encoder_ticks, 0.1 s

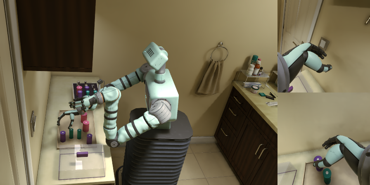R joints 70 5 -49 77 31 -80 136, 603 162 962, 31 67 -67, 91 -41 0, 57, tips 13 4 104, 17 74 105, 3 74 105. L joints 56 14 10 132 32 -130 128, 541 269 1211, 89 -30 -33, -35 -93 -10, 31, tips 13 -17 104, 18 -61 105, 4 -61 105. Torso joints 227. Base. Camera 431 1388 2013, -16 -83 -53, -99 10 14
2845,2107,1495,2919,2399,1137,3594,57,13,4,104,17,74,105,3,74,105,2683,2205,2162,3553,2410,564,3501,31,13,-17,104,18,-61,105,4,-61,105,227,0,0,2048

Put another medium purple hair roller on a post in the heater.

2835,2101,1485,2900,2378,1168,3594,57,13,4,104,17,75,105,3,74,105,2682,2205,2162,3553,2410,565,3501,31,13,-17,104,18,-61,105,4,-61,105,227,0,0,2048
